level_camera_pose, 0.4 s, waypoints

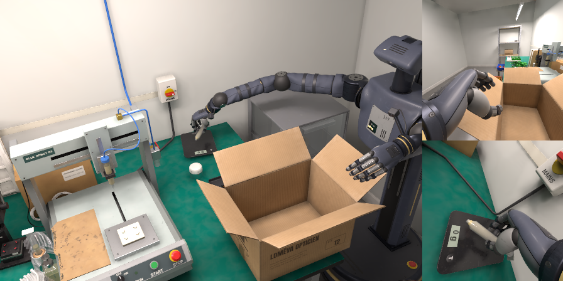R -136 1085 1632, -5 99 9, -96 -7 27, 17, tips 15 28 124, 22 61 126, 4 61 125, -12 59 122, -28 57 109. L 389 789 927, -69 71 16, 58 40 71, 50, tips 15 -15 124, 21 -79 125, 4 -79 125, -12 -80 122, -27 -82 109. Camera 1939, -4 58 82, 100 7 0
R466771658495599509404493527017t500500500i500500500m500500500r500500500l500500500 L597697482431571516558540571050t500500500i500500500m500500500r500500500l500500500

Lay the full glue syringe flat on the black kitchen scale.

R464775664497599510404494528003t500518494i499488496m500495498r500498500l500501500 Li500501500
